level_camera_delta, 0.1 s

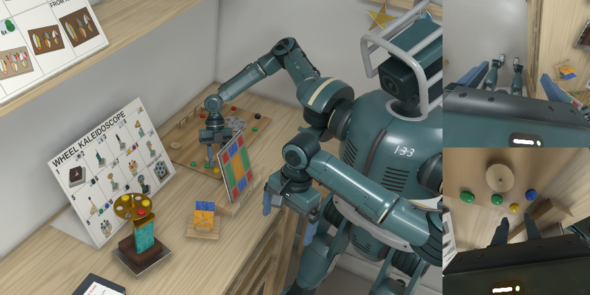R 53 1094 1386, 11 90 -42, 97 0 25, 33. L 198 807 809, 0 100 0, -69 0 72, 110. Base. Camera 1145, 4 60 80, 100 -6 0

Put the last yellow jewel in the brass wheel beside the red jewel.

R500509499500499500500 L500500500 B500500500
